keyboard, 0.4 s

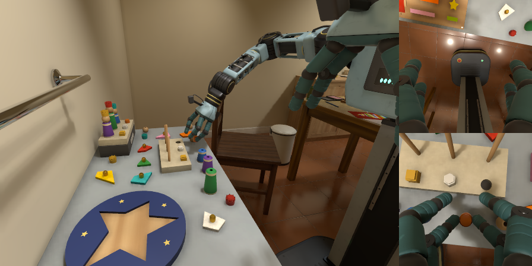R -20 301 692, -49 85 -17, -34 0 94, 34, tips 19 -25 131, 19 26 131, -19 17 133, -19 -16 133. L 190 71 238, 0 100 0, -39 0 92, 112, tips 19 66 131, 19 -66 131, -19 -66 131, -19 66 131. Base. Camera 368, 1 39 92, 100 -2 0

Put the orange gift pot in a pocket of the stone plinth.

R> a49 w13 k1 e8 j4
